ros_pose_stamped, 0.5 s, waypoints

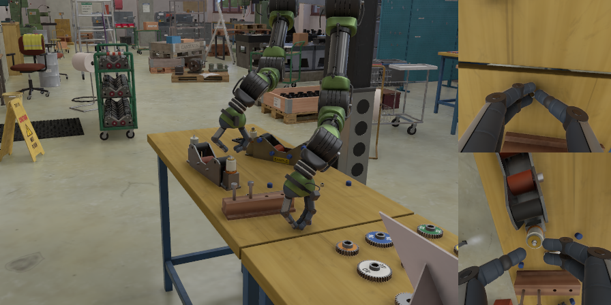R 530 280 131, 3 -2 -100, -100 6 -3, 23, tips 0 -20 129, 12 19 131, -12 19 131. L 473 638 19, -1 -1 -100, 100 -2 -1, 0, tips 0 8 145, 12 -7 147, -12 -10 146. Base. Camera 1073 1641 595, -35 -89 -30, -93 37 0
right_pose: {position: {x: 0.5296, y: 0.2798, z: 0.1307}, orientation: {x: -0.687, y: 0.727, z: -0.017, w: 0.006}}
right_gripper: {position: 0.0226}
right_thumb: {thumb_x: 0.0000, thumb_y: -0.0204, thumb_z: 0.1294}
right_index: {index_x: 0.0115, index_y: 0.0192, index_z: 0.1307}
right_middle: {middle_x: -0.0115, middle_y: 0.0193, middle_z: 0.1309}
left_pose: {position: {x: 0.4730, y: 0.6378, z: 0.0193}, orientation: {x: 0.715, y: 0.699, z: -0.006, w: 0.002}}
left_gripper: {position: 0.0000}
left_thumb: {thumb_x: 0.0000, thumb_y: 0.0085, thumb_z: 0.1447}
left_index: {index_x: 0.0115, index_y: -0.0069, index_z: 0.1467}
left_middle: {middle_x: -0.0115, middle_y: -0.0097, middle_z: 0.1465}
base: {forward: 0.0000, left: 0.0000, turn_left: 0.000}

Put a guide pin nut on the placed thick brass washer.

right_gripper: {position: 0.0219}
right_thumb: {thumb_x: 0.0000, thumb_y: -0.0205, thumb_z: 0.1294}
right_index: {index_x: 0.0115, index_y: 0.0188, index_z: 0.1306}
right_middle: {middle_x: -0.0115, middle_y: 0.0195, middle_z: 0.1308}
left_pose: {position: {x: 0.4730, y: 0.6378, z: 0.0373}, orientation: {x: 0.716, y: 0.698, z: -0.006, w: 0.004}}
left_thumb: {thumb_x: 0.0000, thumb_y: 0.0011, thumb_z: 0.1412}
left_index: {index_x: 0.0115, index_y: -0.0011, index_z: 0.1437}
left_middle: {middle_x: -0.0115, middle_y: -0.0024, middle_z: 0.1436}
base: {forward: -0.0001, left: 0.0004, turn_left: 0.000}
